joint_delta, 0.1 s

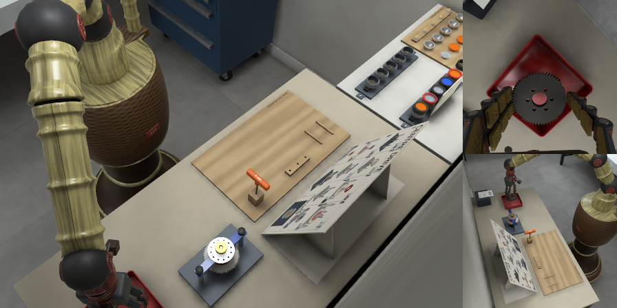R joints 41 39 24 63 0 54 13, 578 -471 79, 0 0 -100, -81 -59 0, 87. Torso joints 248. Base. Camera 908 -507 1039, -34 45 -83, 79 61 1

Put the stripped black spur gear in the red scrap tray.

R500511504496500489500491
